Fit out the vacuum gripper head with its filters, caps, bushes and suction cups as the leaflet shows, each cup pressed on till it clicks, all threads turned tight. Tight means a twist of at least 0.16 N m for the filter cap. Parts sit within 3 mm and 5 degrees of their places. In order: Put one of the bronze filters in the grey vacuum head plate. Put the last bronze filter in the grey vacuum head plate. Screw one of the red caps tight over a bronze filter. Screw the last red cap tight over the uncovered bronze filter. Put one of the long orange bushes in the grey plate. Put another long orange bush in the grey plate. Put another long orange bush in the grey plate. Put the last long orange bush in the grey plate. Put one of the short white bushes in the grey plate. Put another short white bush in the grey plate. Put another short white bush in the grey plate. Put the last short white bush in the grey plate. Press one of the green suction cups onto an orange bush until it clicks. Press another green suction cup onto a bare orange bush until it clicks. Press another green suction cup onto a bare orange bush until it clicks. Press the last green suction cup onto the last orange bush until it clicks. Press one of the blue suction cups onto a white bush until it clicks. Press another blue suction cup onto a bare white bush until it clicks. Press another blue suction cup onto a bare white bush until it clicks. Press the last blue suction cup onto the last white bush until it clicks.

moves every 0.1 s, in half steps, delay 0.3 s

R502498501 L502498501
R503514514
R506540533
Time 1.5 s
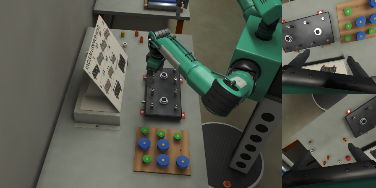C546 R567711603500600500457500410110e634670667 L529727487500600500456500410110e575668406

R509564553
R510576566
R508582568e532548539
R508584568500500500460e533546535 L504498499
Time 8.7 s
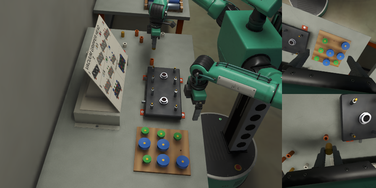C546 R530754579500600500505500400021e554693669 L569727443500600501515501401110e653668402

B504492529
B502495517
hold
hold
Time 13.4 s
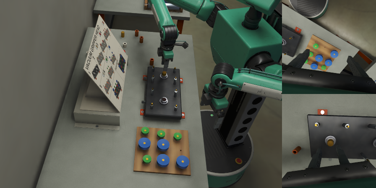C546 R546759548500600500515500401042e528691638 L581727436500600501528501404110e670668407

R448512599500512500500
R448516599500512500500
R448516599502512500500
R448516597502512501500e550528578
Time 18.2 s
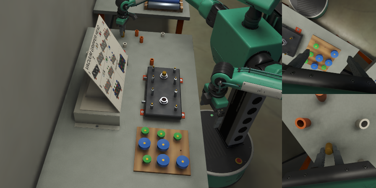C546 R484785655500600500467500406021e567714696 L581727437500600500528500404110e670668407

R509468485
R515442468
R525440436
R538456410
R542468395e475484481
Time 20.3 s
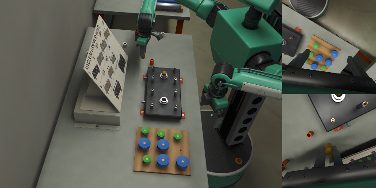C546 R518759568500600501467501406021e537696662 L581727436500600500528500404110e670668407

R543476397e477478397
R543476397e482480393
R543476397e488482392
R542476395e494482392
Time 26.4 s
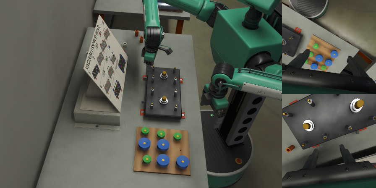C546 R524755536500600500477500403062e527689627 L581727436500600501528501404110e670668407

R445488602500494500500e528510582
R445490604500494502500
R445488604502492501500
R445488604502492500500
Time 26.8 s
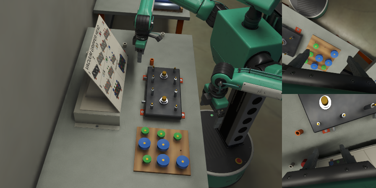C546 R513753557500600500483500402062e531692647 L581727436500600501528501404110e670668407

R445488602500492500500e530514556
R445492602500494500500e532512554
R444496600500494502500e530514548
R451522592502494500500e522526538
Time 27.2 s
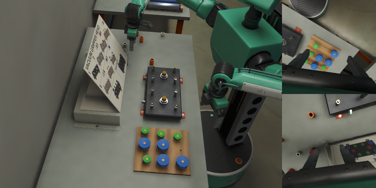C546 R501751579500600500488500401062e538695663 L581727436500600501528501404110e670668407

R458552580502492500500e515530529
R474584552500492500500e506532517
R489600523500492502500
R499594506
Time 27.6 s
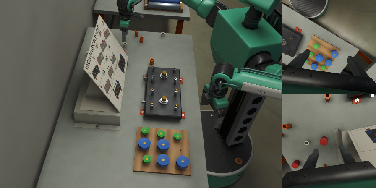C546 R490753599500600500493500400062e545699674 L581727436500600501528501404110e670668407

R502574501500496502500
R502540500
hold
R502498500
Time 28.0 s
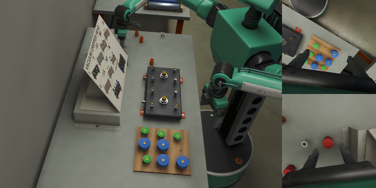C546 R487773604500600500497500400062e545706676 L581727436500600500528500404110e670668407

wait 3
R502498500
R501498498
hold
hold
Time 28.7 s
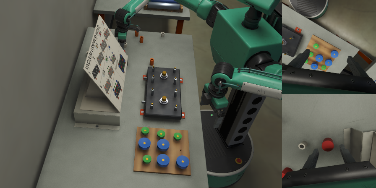C546 R487776604500600500498500400062e545708676 L581727436500600500528500404110e670668407

hold
R498510509
R495524514
R497542511
R499550504
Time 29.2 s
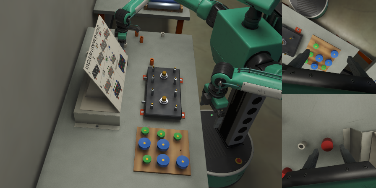C546 R487776603500600500498500400062e545708676 L581727436500600500528500404110e670668407

R502546501
R502532501500500500500
R502516501
R502504500
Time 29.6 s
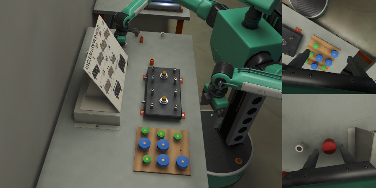C546 R486784605500600500498500400062e544711676 L581727436500600500528500404110e670668407

hold
R502498500500500500470
hold
hold
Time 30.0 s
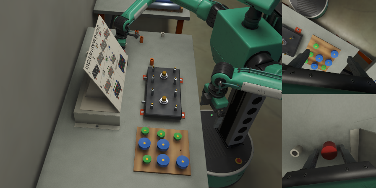C546 R486789605500600500498500400062e544713676 L581727436500600500528500404110e670668407

hold
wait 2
R502462501500498500500e502484501
R502424501500494500500e504468501
R502396500500486500500
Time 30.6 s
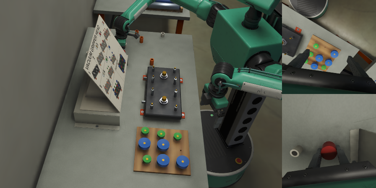C546 R486789605500600500498500400041e544713676 L581727436500600500528500404110e670668407

R504390499500480500500
R503384495500478500500
R507390488500478500500
R523408461502478500500e490460478
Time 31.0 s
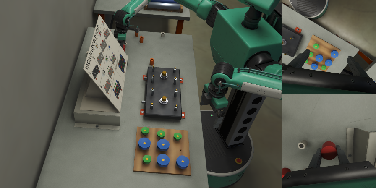C546 R486776605500600500503500400041e545708677 L581727436500600500528500404110e670668407

R540432435502478500500
R551464413500476500500
R555492404500476500500
R557508404500478500500
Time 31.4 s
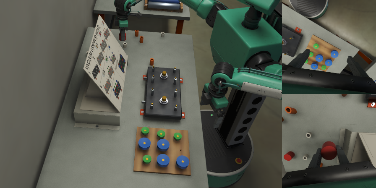C546 R489753600499600500521500402041e545698674 L581727437500600500528500404110e670668407

R558508401498478499500e464488439
R558510401498478499500e466486436
R558510401500478500500e467484432
R559510403500478500500
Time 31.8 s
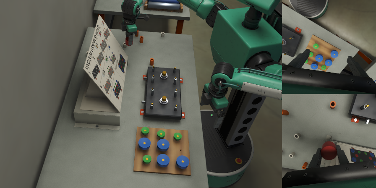C546 R498751582499600501535501406041e540697667 L581727436500600500528500404110e670668407

R559508403500476500500
R557510404498476500500
R556508402498478500500e472494412
R557510404498478500500e477492407
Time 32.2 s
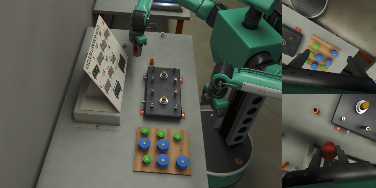C546 R512753559500600501551501414041e531694648 L581727436500600500528500404110e670668407

R557510404500478500500
R557510404500478498500
R559508403498478499500
R557508404498478500500e496500398
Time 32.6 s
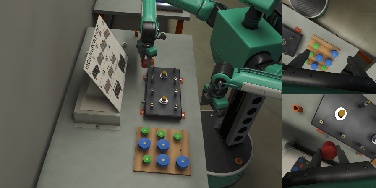C546 R522755541499600500563501423041e527692634 L581727436500600500528500404110e670668407

R557510406498476500500e501502395
R557510404498476500500e506506391
R556516408500478500500
R542524430500482500500
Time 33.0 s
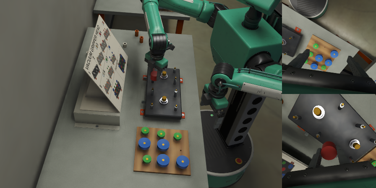C546 R535758518500600500576500435041e525692607 L581727436500600500528500404110e670668407

R529530458498488500500
R513522485
hold
R500498502
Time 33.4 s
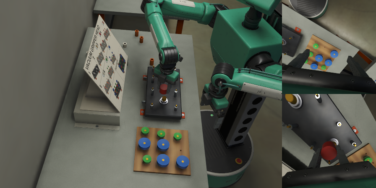C546 R544761501500600501584500446041e526695592 L581727436500600501528501404110e670668407

hold
R500500502
R498508500
R498516500
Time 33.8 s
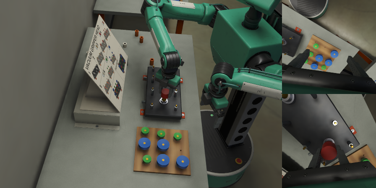C546 R546764499500600500585500448041e526696590 L581727436500600500528500404110e670668407

R498522500
R500526502
R501522504
R501514504
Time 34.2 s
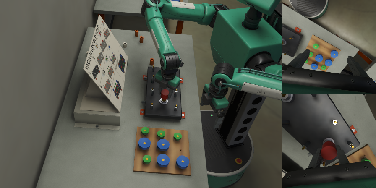C546 R546766499500600500585500448041e526698589 L581727436500600501528501404110e670668407

R500508502
R502506501
R502504501
hold
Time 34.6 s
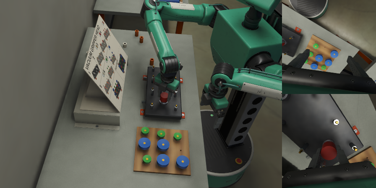C546 R545771499500600500585500448041e525700589 L581727436500600501528501404110e670668407

hold
R500502502500542500500
R500502502500586500500e505484495
R502502501498608500500
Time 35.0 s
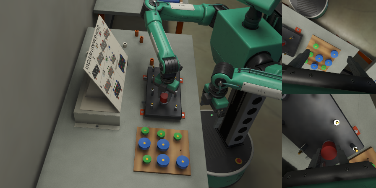C546 R545772499500600500585500448041e525701589 L581727436500600501528501404110e670668407

R502502501499610502500
R502502501498612500500
R502502500498610500500
R502502500498610500500e508478490
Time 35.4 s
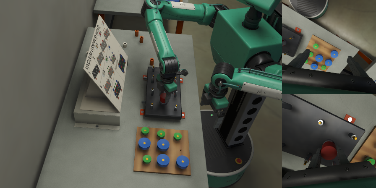C546 R545772499500600500543500410041e526698589 L581727436500600501528501404110e670668407

R502502500498610500500
R502502500499610502500
R502502500499610502500
R501502498499612502500e510476491
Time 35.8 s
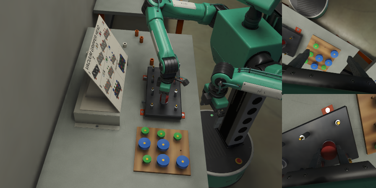C546 R545772499500600500466500406041e527694588 L581727436500600500528500404110e670668407

R501502498499612502500
R501502498499610502500
R501502498499610502500e514472488
R500502498499610502500
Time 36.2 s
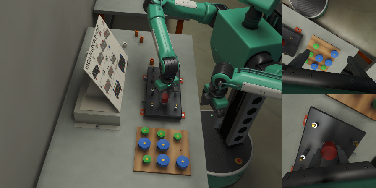C546 R545772499501600500409501457041e529690587 L581727436500600500528501404110e670668407

R500502498499612502500
R500500498499610502500
R500500498499610502500e520466483
R500500498499612502500
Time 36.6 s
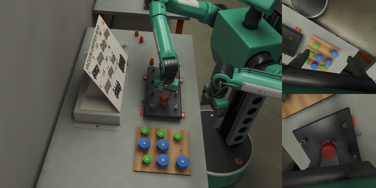C546 R546772499501600500406501534041e531684585 L581727436500600500528501404110e670668407

R498500499500610502500
R498500499500610502500
R498500499500612502500
R498500499500612502500e533460473
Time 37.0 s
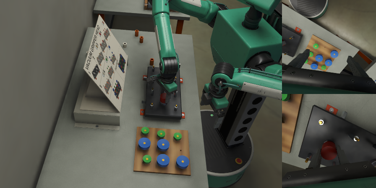C546 R546772499501600500457501590041e535677583 L581727436500600500528501404110e670668407

R498500500500610502500
R498500500500610502500
R498500500500604502500
R498500500500568502500
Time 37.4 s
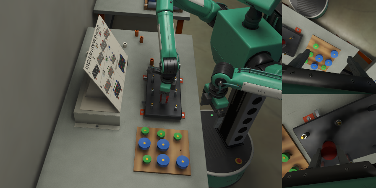C546 R546772499501600500534500594041e540670580 L581727436500600500528500404110e670668407

hold
hold
hold
R500498502500500500500
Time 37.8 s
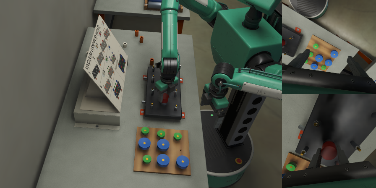C546 R546773499500600500580500560041e546664576 L581727436500600501528501404110e670668407

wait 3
R500500502500502500512
R500500502500496502500
R500500502500458502500
R501498504502416500500
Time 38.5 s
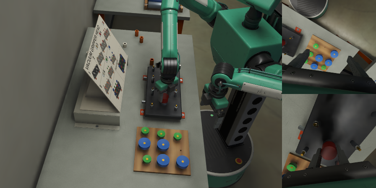C546 R546773499500600499580500560041e546663576 L581727436500600501528501404110e670668407

R501498504502394500500
R501500504500390500500
R502500501500390500500
R500498502500390500500
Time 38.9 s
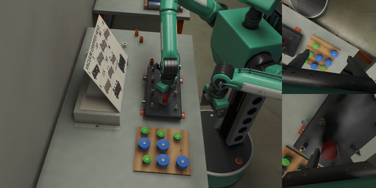C546 R546773499500600500560500580053e544666577 L581727436500600501528501404110e670668407

R500498502500392500500
R500498502500390500500
R502500501500390500500
R502500501500390500500e483530508
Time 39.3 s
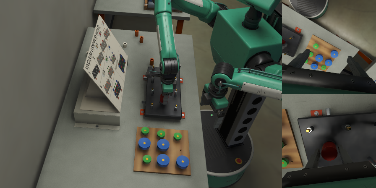C546 R545773499500600500475500597053e535676582 L581727436500600501528501404110e670668407

R503500503500390500500
R503498503500390500500
R501498504500392500500
R500498502500390500500
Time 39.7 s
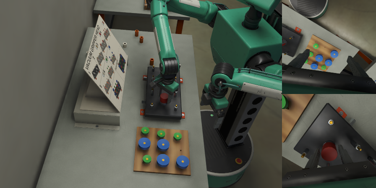C546 R545773499500600500419500559053e532681584 L581727436500600501528501404110e670668407

R500498502500390500500
R500500502500390500500e492524502
R502500501502390500500
R502498501502390500500
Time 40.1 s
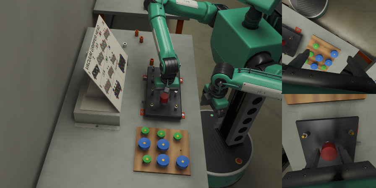C546 R545773499500600500401500484053e529688586 L581727436500600501528501404110e670668407

R502498501500392500500
R501500504500392500500
R501498504500390500500
R501498504502396500479e496516501
